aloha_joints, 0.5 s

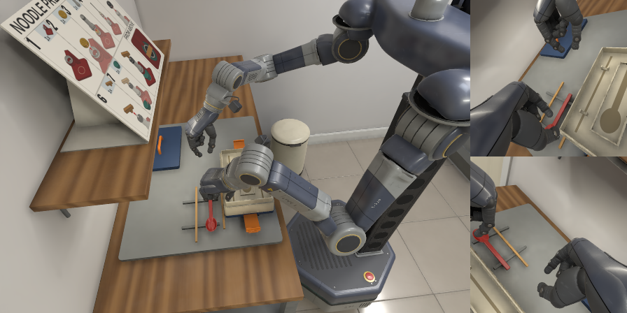R joints 22 67 -66 87 48 -77 36, 565 -18 941, -4 11 -99, 94 34 0, 7, tips 16 31 124, 15 63 126, 7 43 74, -10 40 66, -22 39 60. L joints 21 39 -24 98 37 -98 -12, 522 138 919, -5 -7 -100, -83 56 0, 8, tips 15 -31 124, 15 -63 125, 6 -44 74, -10 -41 66, -22 -39 59. Torso joints 536. Base. Camera 502 597 1534, -3 -70 -72, -99 10 -5
[0.366, 0.676, -0.427, 1.705, 0.641, -1.706, -0.216, 0.08, 0.015, -0.031, 0.124, 0.015, -0.063, 0.125, 0.006, -0.044, 0.074, -0.010, -0.041, 0.066, -0.022, -0.039, 0.059, 0.393, 1.163, -1.148, 1.526, 0.836, -1.342, 0.633, 0.08, 0.016, 0.031, 0.124, 0.015, 0.063, 0.126, 0.007, 0.043, 0.074, -0.010, 0.040, 0.066, -0.022, 0.039, 0.060, 0.536, 0.000, 0.000, 0.000]

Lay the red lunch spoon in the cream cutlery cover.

[0.329, 0.639, -0.287, 1.627, 0.651, -1.599, 0.118, 0.08, 0.015, -0.031, 0.124, 0.015, -0.063, 0.125, 0.006, -0.044, 0.074, -0.010, -0.041, 0.066, -0.021, -0.039, 0.060, 0.339, 1.093, -1.061, 1.462, 0.687, -1.281, 1.036, 0.08, 0.016, 0.031, 0.124, 0.015, 0.063, 0.125, 0.007, 0.043, 0.073, -0.010, 0.041, 0.066, -0.022, 0.039, 0.060, 0.537, 0.000, 0.000, 0.000]
